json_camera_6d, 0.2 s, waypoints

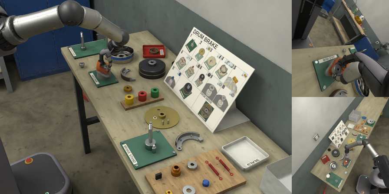R -188 -146 1567, 0 81 58, -77 -37 52, 20, tips 12 22 104, 20 55 105, 5 55 105, -8 34 51. Base. Camera 898, 0 -81 -59
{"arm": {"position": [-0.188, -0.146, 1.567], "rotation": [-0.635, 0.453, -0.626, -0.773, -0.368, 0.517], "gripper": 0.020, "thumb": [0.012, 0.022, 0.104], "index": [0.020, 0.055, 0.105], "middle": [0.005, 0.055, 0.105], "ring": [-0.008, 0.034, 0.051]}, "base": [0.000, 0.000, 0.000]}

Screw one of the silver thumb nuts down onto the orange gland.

{"arm": {"position": [-0.188, -0.146, 1.567], "rotation": [-0.981, 0.113, -0.156, -0.193, -0.579, 0.792], "gripper": 0.006, "thumb": [0.014, 0.039, 0.099], "index": [0.019, 0.046, 0.103], "middle": [0.005, 0.047, 0.102], "ring": [-0.008, 0.034, 0.051]}, "base": [0.000, 0.001, 0.000]}
